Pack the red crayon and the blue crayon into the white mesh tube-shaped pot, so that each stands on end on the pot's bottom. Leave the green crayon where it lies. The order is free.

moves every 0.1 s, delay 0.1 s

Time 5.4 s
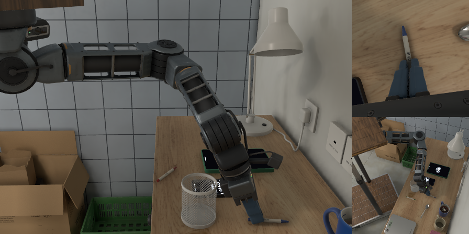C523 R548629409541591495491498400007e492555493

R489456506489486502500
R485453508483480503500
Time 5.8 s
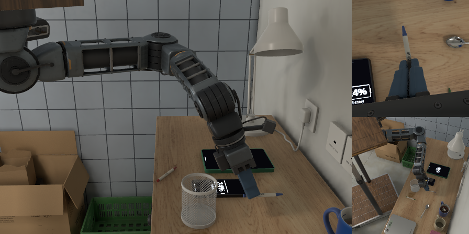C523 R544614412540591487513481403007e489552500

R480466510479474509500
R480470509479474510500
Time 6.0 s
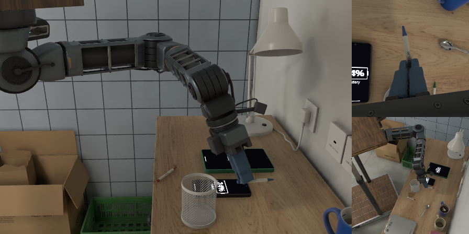C523 R539606414538591481531468411007e485552507

R479472510480474511500
R479475510480475513500
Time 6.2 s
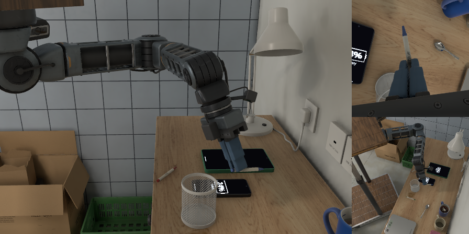C523 R535600416535590474550458424007e481554512

R479477510481475515500
R479480510482475516500
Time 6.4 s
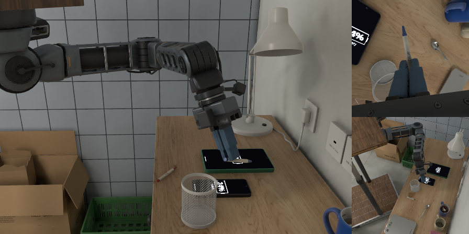C523 R531595419532589467567454441007e478557517

R478481510483476517500
R478484511483476519500
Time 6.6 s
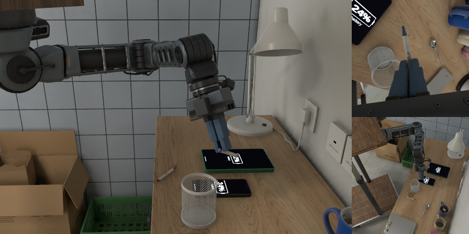C523 R527591421528588461581457460007e474559521

R477487512484477521500
R475490513486477522500
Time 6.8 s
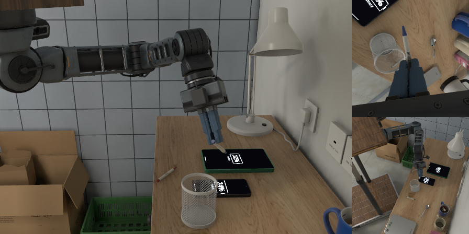C523 R522588423523586455592465480007e470562524

R474493514488478522500
R477496512490481520500
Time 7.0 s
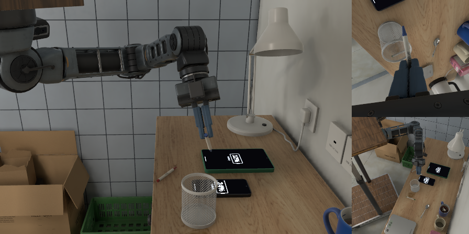C523 R517587426517585450598479499007e466565528

R482498509493486516500
R489499505496492510500
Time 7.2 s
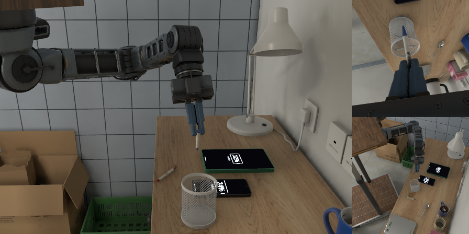C523 R513586429513583446599493513007e462567531

R495500502
hold
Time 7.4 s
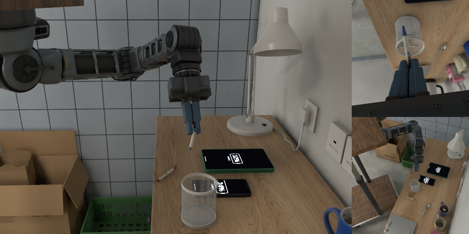C523 R511586430510583445598500518007e460568532

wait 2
R499498499500500500500
R500498497
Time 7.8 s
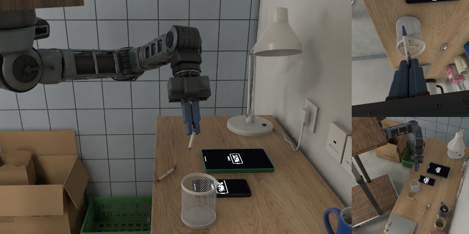C523 R511587430510583445598500517007e460568533

R502498485496500499500
R505499471491500499500
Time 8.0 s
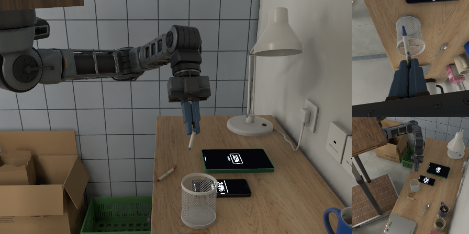C523 R511586430510583444598500517007e460568532

R507502459488500498500
R508508455486500497500
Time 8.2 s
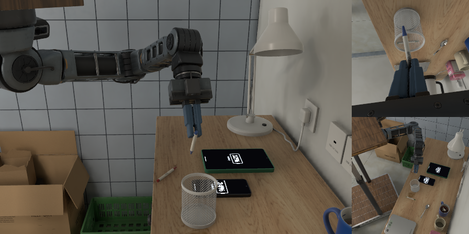C523 R512586424510579440598500517007e462571530

R506520462488500497500
R504533473491500498500
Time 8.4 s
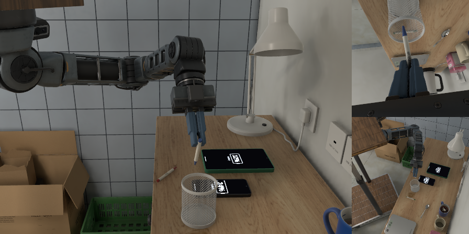C523 R514588415512573433599500517007e465576526

R502541485
R500544494
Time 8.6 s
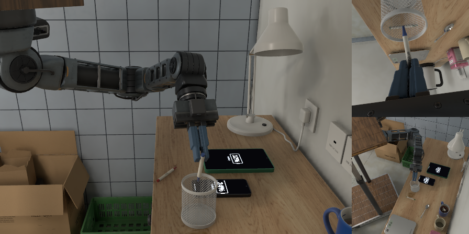C523 R515595409512568428599500517007e464584523

R499539498
R499532499
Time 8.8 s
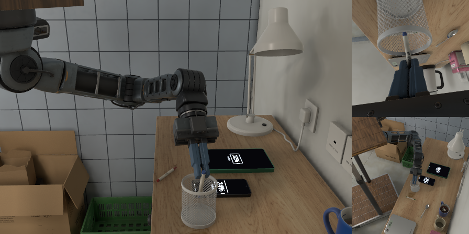C523 R515604407512567427599500517007e462591522

R500522499
R500515500
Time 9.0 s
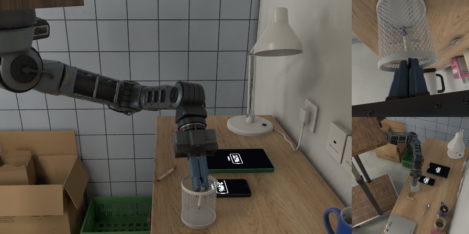C523 R515611407513567427599500517007e460595521

R499506499
R499501499
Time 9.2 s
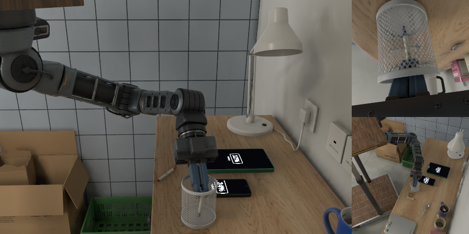C523 R515615407513567427599500517007e459597521

hold
hold
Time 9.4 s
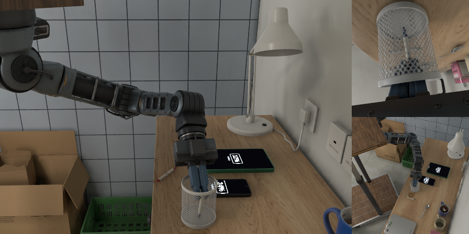C523 R515616407513567427599500517007e459597521

hold
hold
hold
R500499499
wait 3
R499498499500500500510
R499498499500500500506
hold
hold
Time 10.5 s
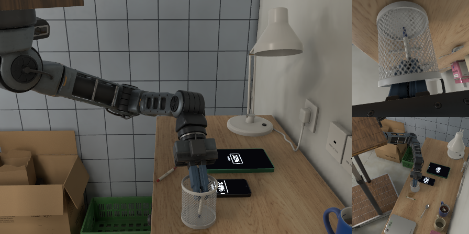C523 R515615407513567427599500517007e459597521

hold
hold
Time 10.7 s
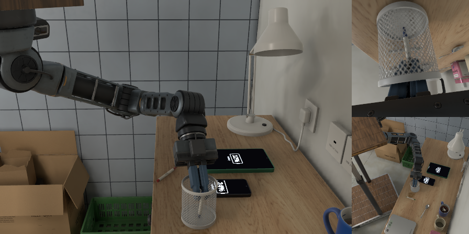C523 R515615407513567427599500517013e459597521

R499495501
R498487505
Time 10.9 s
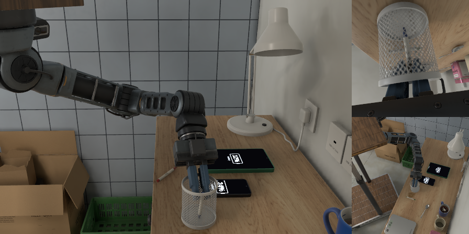C523 R515615407513567427599500517013e459597521

R498474512
R498461518501500499500
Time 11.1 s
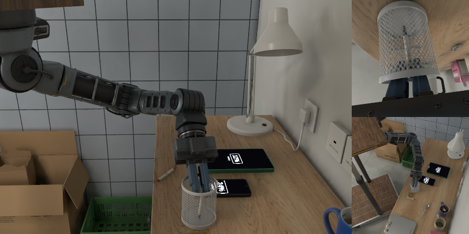C523 R515613408513567427599500517013e459596522

R505459521504499493500
R516467519508499485500
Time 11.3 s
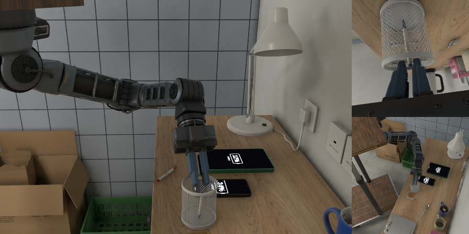C523 R515604413514568428598498518013e459588526

R523479515511499481500
R525486513514500480500
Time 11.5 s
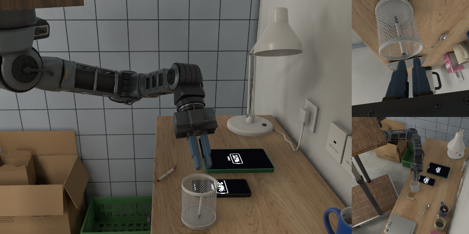C523 R518599416521570431598489518013e459586527

R521492512517500481523
R516496513519500482500
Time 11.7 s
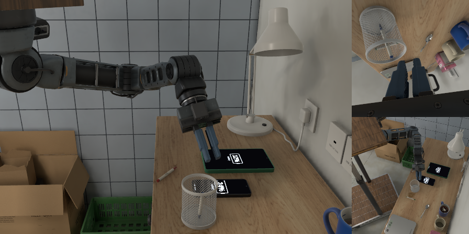C523 R523596419531572438595473516013e461580528

R511498514521501485500
R507500515522502488500
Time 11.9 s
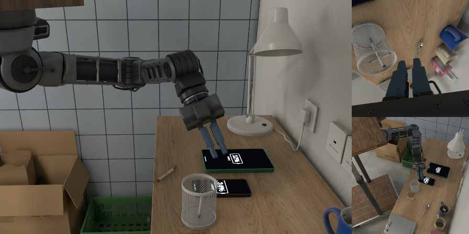C523 R527596421540575448591459511013e463574528

R503501516523502490500
R499502517524502491500
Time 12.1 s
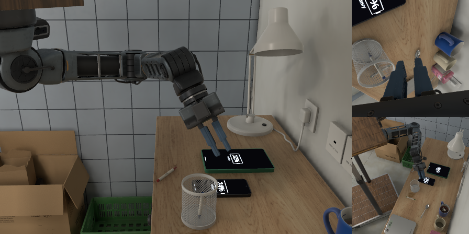C523 R529596425547579460587450503022e466567528

R495502517524502493500
R492503517525502495500
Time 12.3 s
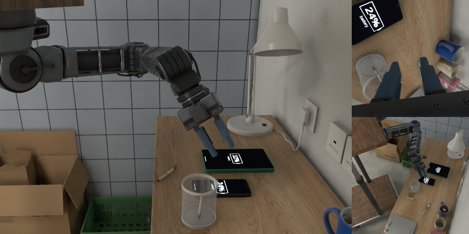C523 R529597428551581472583445493036e468561527

R489504518525502497500
R487505519525503499500
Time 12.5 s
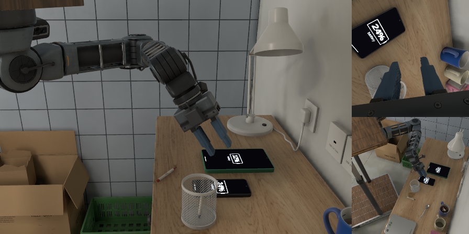C523 R527598432554583486581444482036e470554525

R482506519525503501500
R478507519525503502500
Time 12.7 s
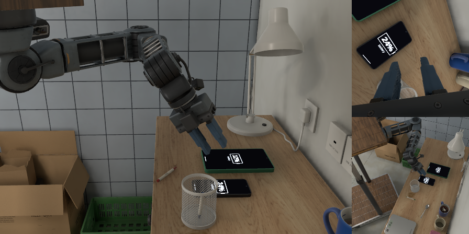C523 R525599436555583500579447470036e472548523

R472508520525502504500e513473481
R467510521525502506500e513476481
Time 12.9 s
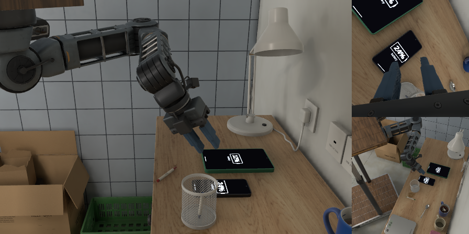C523 R521601440555583513579454459036e475542520

R460513522524502509500e513483480
R455517522522502511500e513490480
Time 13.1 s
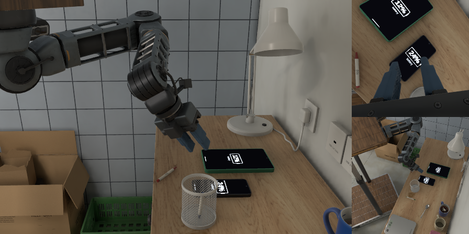C523 R514603445552581527580465451036e477537516

R453523520520502512500e515486475
R456529518516501511500e515496476
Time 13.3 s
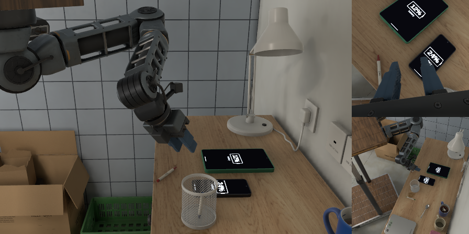C523 R503608451545579542581483444036e481533509

R465531513511500509500e513512483
R479528507506500506500e510519489
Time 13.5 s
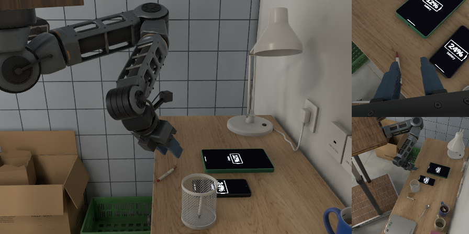C523 R496612453542577548581492442036e483533507

R491519502e506515494
R496509500
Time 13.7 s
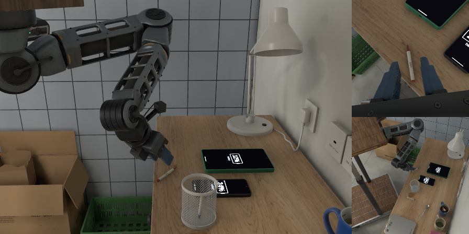C523 R492619455538577552581499442036e485537505

hold
hold
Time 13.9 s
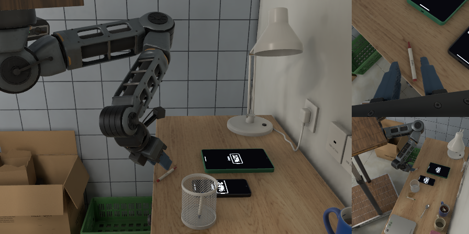C523 R491621455538577552581500442036e486539504

hold
R500506498500499500485
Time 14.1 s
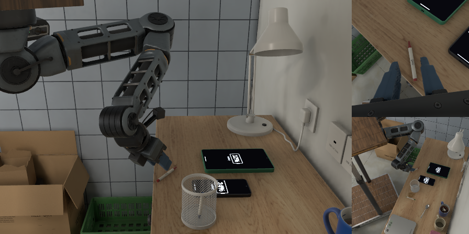C523 R491621455538577552581500442036e486539504

R500513498
R499517498500499501500
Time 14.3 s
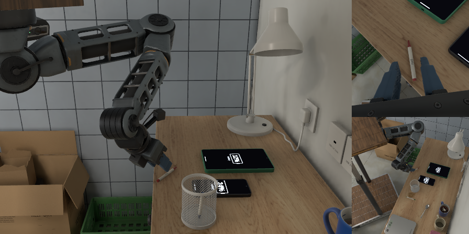C523 R491623455537577552582500443036e486540504

R499517498
R500514499
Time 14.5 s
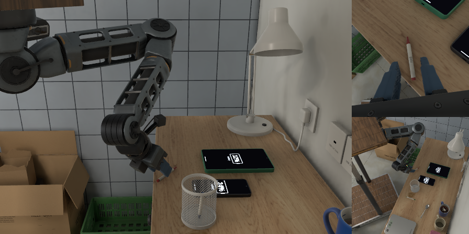C523 R491627455536577553582501443035e487543503

R499509500
R499504500
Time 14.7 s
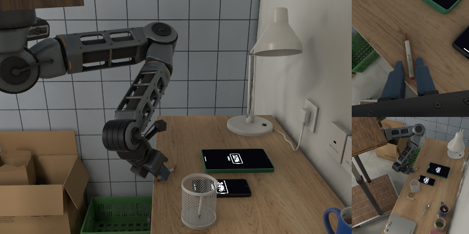C523 R491630455536577553582501443021e488546502

hold
hold
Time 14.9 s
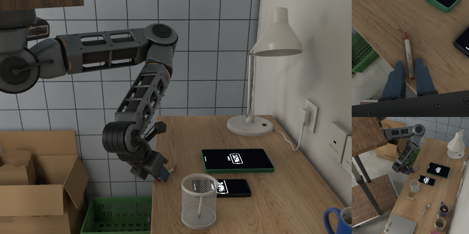C523 R491631455536577553582500443021e488547502

R499499499500500500479
hold
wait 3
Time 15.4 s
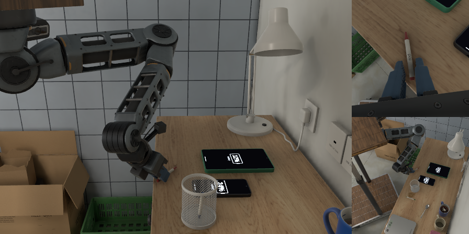C523 R491631455536577553582500443016e488547502

hold
hold
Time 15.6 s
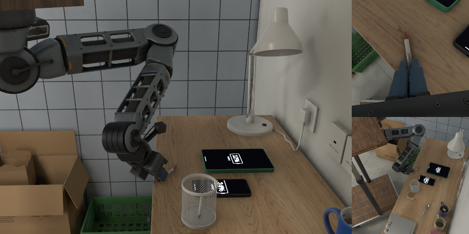C523 R491631455536577553582500443007e488547502

hold
R499497500
R501486498501503501500
R503474496503508504500
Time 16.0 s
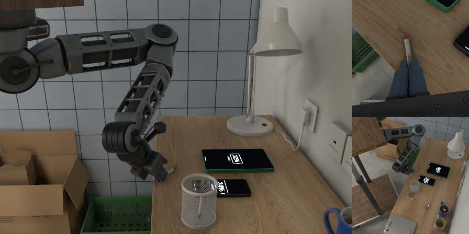C523 R491631455536577553582501443007e488547502

R507465491506517509500
R511463486509525514500
